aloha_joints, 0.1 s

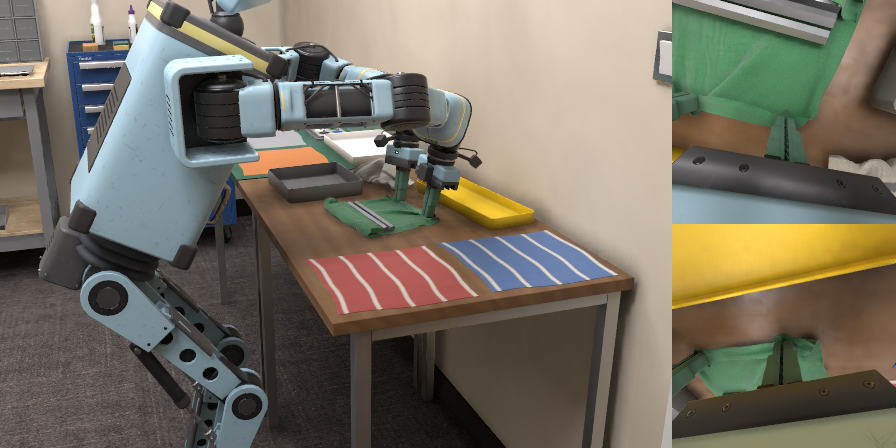R joints 120 8 -114 63 -66 73 -140, 562 -40 797, -19 8 -98, 14 -98 -11, 2. L joints 118 21 -107 77 -75 72 -120, 544 91 798, -16 -13 -98, -14 98 -11, 2. Torso joints 379. Base. Camera -146 -1612 1381, 28 90 -34, 95 -30 -1
[2.055, 0.368, -1.874, 1.352, -1.304, 1.249, -2.099, 0.02, 2.096, 0.135, -1.991, 1.101, -1.149, 1.269, -2.441, 0.02, 0.379, 0.000, 0.000, 0.000]

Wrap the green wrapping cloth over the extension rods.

[2.055, 0.367, -1.873, 1.348, -1.303, 1.250, -2.102, 0.05, 2.097, 0.133, -1.992, 1.097, -1.147, 1.269, -2.444, 0.01, 0.379, 0.000, 0.000, 0.000]
